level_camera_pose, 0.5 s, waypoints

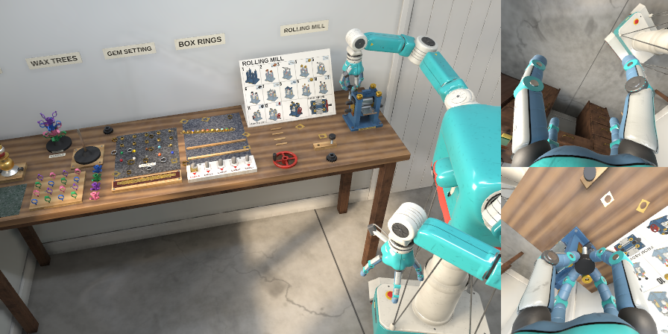R 370 1035 1626, 0 100 0, -27 0 96, 23, tips 0 -18 122, 19 0 122, 0 19 122, -18 0 123. L 323 1025 692, -1 100 0, 13 0 99, 126, tips 0 73 123, 73 0 123, 0 -73 123, -73 0 123. Base. Camera 1252, -3 67 74, 100 5 0
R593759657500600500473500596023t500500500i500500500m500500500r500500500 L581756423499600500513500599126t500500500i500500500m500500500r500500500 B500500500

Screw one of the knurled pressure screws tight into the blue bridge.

R602757666501600500457501590009t500511495i483500491m500482491r518500491 L581756423500600500513500599126
